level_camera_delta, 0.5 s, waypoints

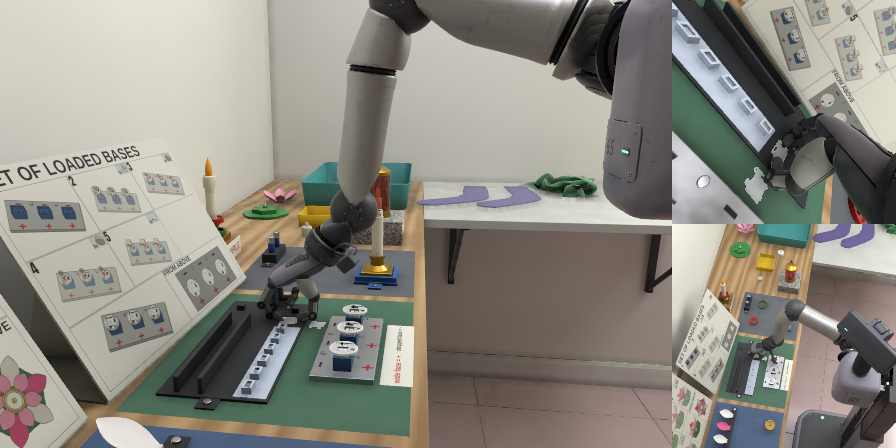R -74 352 764, 0 100 0, -100 0 10, 11, tips 14 23 90, 14 57 91, 5 36 62, -8 34 55. Base. Camera 353, 0 25 97, 100 1 0

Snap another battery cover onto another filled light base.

R501501500500500500494t500504499i500495499m501500495r500500496 B500500500
